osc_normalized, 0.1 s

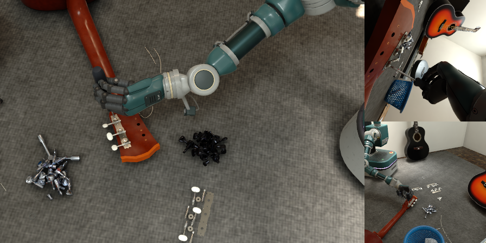R 593 -569 144, 44 -87 -21, 90 43 12, 18, tips 4 28 123, 21 60 125, 4 63 126, -13 64 124, -28 60 109. Camera 823 -87 1004, -34 -33 -88, -80 60 8

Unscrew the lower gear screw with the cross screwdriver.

[-0.001, 0.004, 0.004, -0.005, -0.022, 0.127, 0.93, 0.000, 0.000, 0.000, 0.000, 0.000, 0.000, 0.000, 0.000, 0.000, 0.000, -0.009, -0.002, 0.000, 0.000, 0.000]
